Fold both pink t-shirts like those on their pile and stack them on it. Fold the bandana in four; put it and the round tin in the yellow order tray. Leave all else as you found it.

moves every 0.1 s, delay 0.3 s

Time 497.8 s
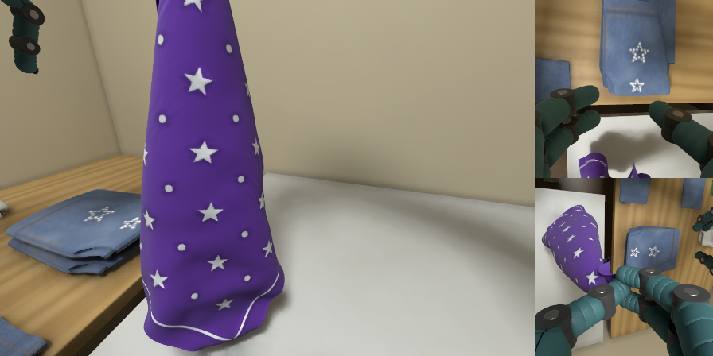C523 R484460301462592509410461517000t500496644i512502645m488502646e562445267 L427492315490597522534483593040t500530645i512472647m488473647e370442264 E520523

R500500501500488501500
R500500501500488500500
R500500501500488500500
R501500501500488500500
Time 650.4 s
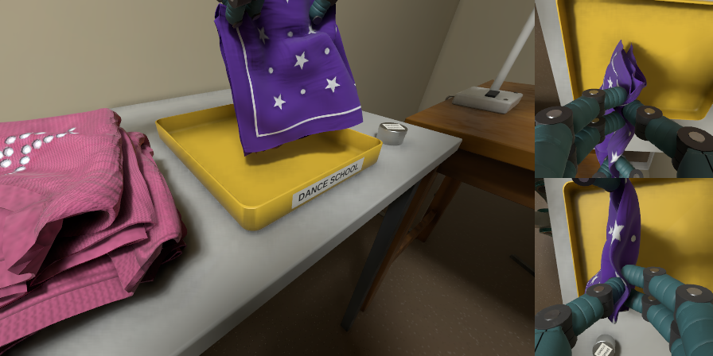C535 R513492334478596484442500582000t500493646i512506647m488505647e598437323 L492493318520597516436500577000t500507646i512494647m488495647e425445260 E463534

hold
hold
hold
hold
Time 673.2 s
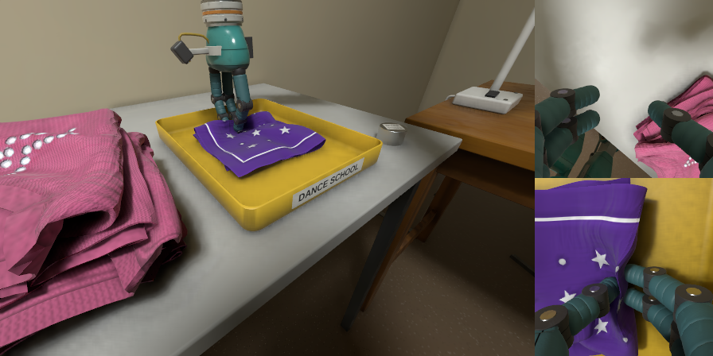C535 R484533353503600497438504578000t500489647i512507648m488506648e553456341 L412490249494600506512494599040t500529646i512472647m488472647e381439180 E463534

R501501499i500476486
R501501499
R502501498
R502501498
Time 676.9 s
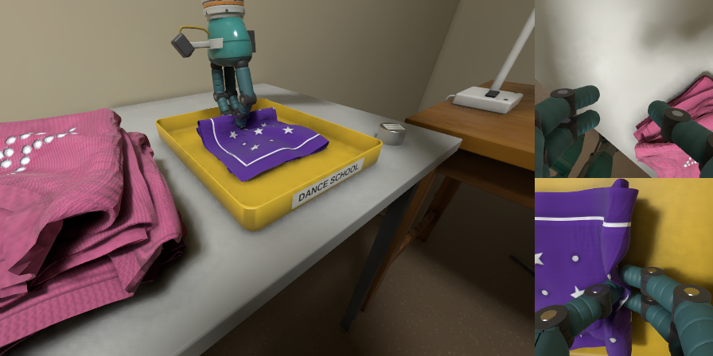C535 R486531350507599492438511578000t500492645i512504647m488504647e553455341 L412490249494600506512494599040t500529646i512472647m488472647e381439180 E463534

R498499502498500498500
R498499503498500498500
R498499503497500498500
R497499503497500498500
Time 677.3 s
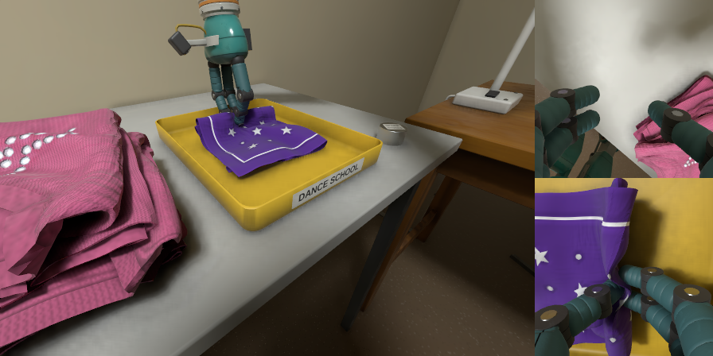C535 R485530351510599488438516577000t500492645i512504647m488504647e550456341 L412490249494600506512494599040t500529646i512472647m488472647e381439180 E463534

R497500503498500498500
R498500503498500498500
R498500503498500498500
R498500503498500498500
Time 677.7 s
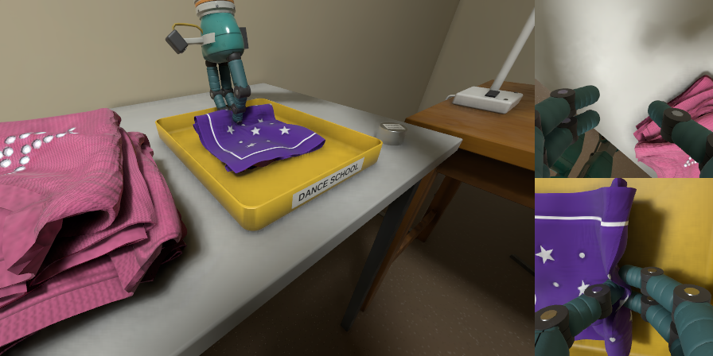C535 R484530352513598484439521577000t500492645i512504647m488504647e546456341 L412489249494600506512494599040t500529646i512472647m488472647e381439180 E463534

R497500503497500498500
R497501504497500498500
R497501504498500498500
R498501503498500498500
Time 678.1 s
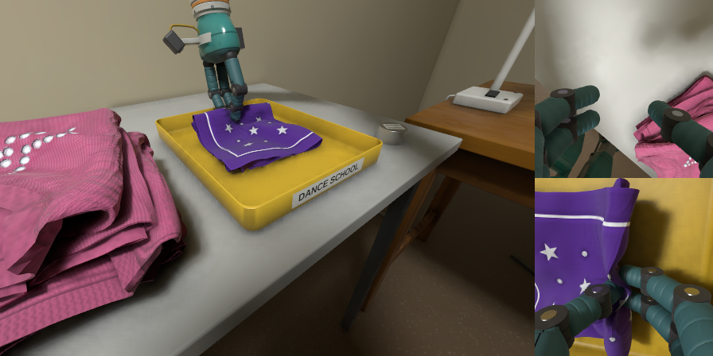C535 R484530354516597481440525576000t500492645i512504647m488504647e543457340 L411489249494600506512494599040t500529646i512472647m488472647e381439180 E463534

R498501503498500498500
R498501503498500498500
R497502503
R498501503499500499500
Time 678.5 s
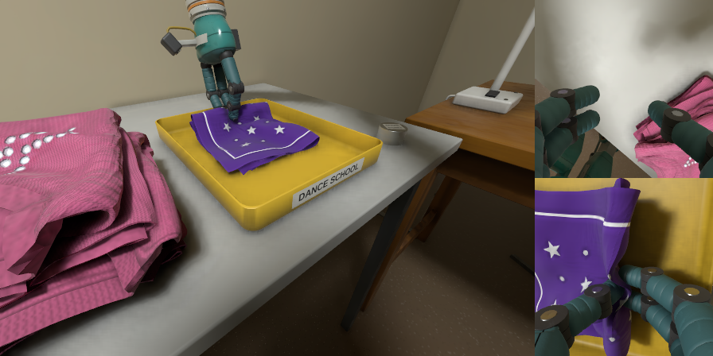C535 R482530355518596477441529575000t500493645i512504647m488504647e539459340 L411489249494600506512494599040t500529646i512472647m488472647e381439180 E463534

R499501502499500499500
R499501502499500499500
R499501501
hold
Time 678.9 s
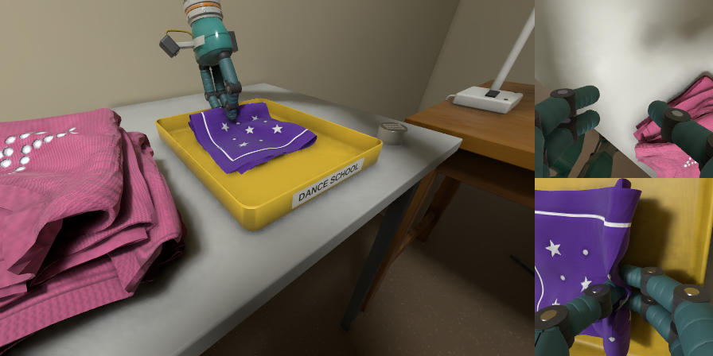C535 R481530356521595475441533574000t500493645i512504647m488504647e535460339 L411489249494600506512494599040t500529646i512472647m488472647e381439180 E463534

hold
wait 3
R500501500501500501500t500527483i500480488m500479488
R501501499503500503500t500513492i500493494m500492494
R502501498504500504500t500495499i500508499m500508499
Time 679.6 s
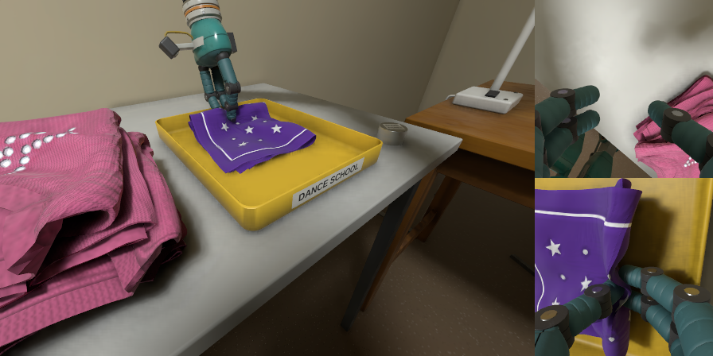C535 R481531357521594474442534574000t500493645i512504647m488504647e534460339 L411489249494600506512494599040t500529646i512472647m488472647e381439180 E463534

R502501498504500503500t500488500i500513500m500514500
R501501499504500503500t500486501i500514501m500515501
R500501499504500504500t500490501i500510501m500510501
R500500499504500504500t500497500i500504500m500503500
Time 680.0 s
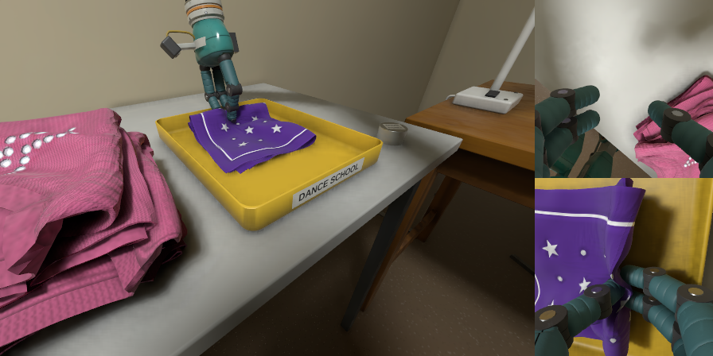C535 R481531356518596477441529575000t500493644i512506646m488506646e537460340 L411489249494600506512494599040t500529646i512472647m488472647e381439180 E463534

R501500499504501503500
R500500500504500503500t500501500i500499500
R500500500504500503500
R500501500503500503500
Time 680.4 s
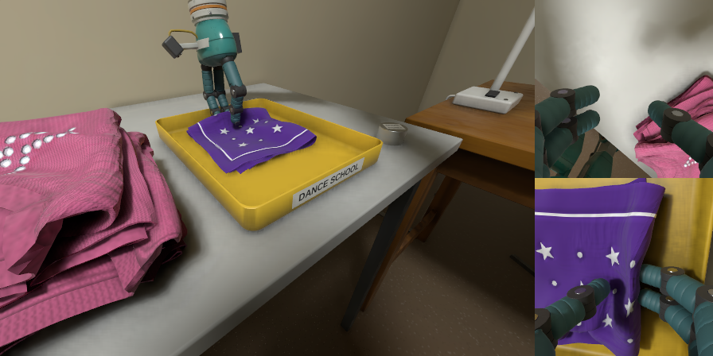C535 R482531356513598483439521577022t500480645i512519646m488519647e542458340 L411490249495600506512494599040t500529646i512472647m488472647e381439180 E463534

R500501500502500502500
R500499501502500501500
R499497501502500501500
R499496501
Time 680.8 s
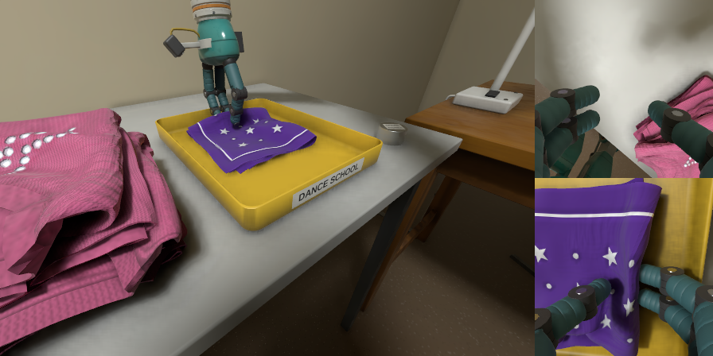C535 R482532356508599489439514578021t500481645i512518646m488518646e546457341 L411490249494600506512494599040t500529646i512472647m488472647e381439180 E463534

R499494501501500502500e502493500
R499493502502500502500
R500493501
R500494500501500501500
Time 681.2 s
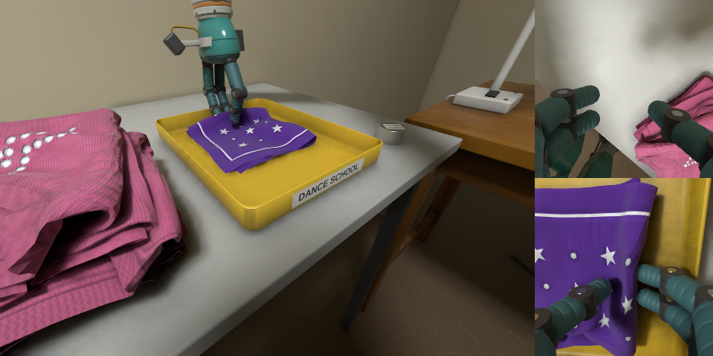C535 R481531356507599491438511578021t500481645i512518646m488518646e547457341 L411489249494600506512494599040t500529646i512472647m488472647e381439180 E463534

R500492500502500501500
R501491500502500501500
R501491500501500501500
R502491500501500501500
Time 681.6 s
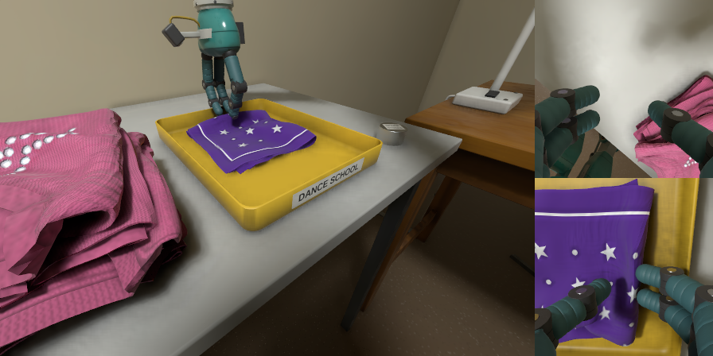C535 R481528357505600494438508578020t500481645i512518646m488518646e548454341 L411490249494600506512494599040t500529646i512472647m488472647e381439180 E463534

R502490499502500501500
R502489499502500502500
R503489499
R503488499501500501500
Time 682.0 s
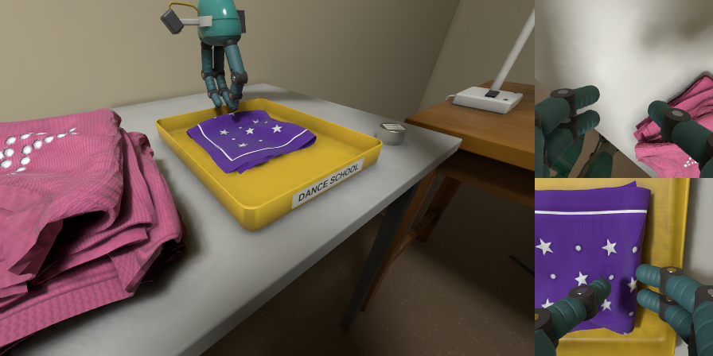C535 R481524357503600496438505578020t500481645i512518646m488518646e550452341 L412490249494600506512494599040t500529646i512472647m488472647e381439180 E463534

R503488499502500501500
R502492499
hold
hold
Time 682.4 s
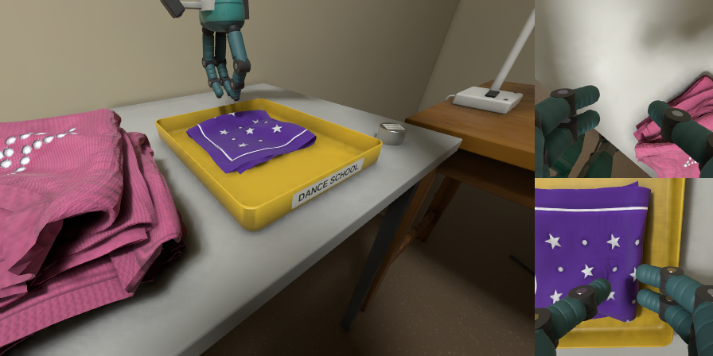C535 R482519357501600499438502578020t500481645i512518646m488518646e554449340 L412490249494600506512494599040t500529646i512472647m488472647e381439180 E463534

hold
R500500501
R501500501 B500502500
R503500502 B500503500
R504500503 B500505500
R505500504 B500506501
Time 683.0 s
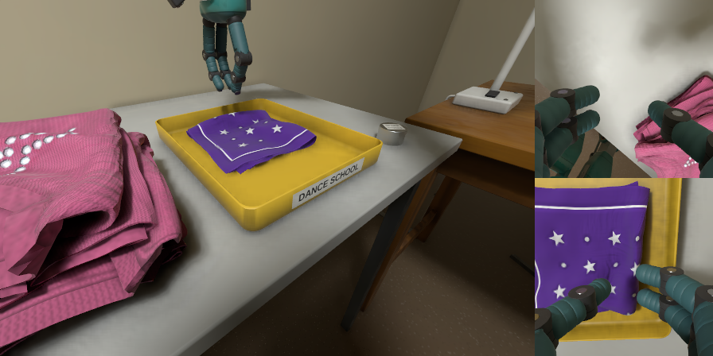C535 R483517357500600500438500578020t500481645i512518646m488518646e555448340 L411490249494600506512494599040t500529646i512472647m488472647e381439180 E463534

R506500505 B500508501
R507500505 B500509500
R508500506 B500510500
R510500507 B500511501
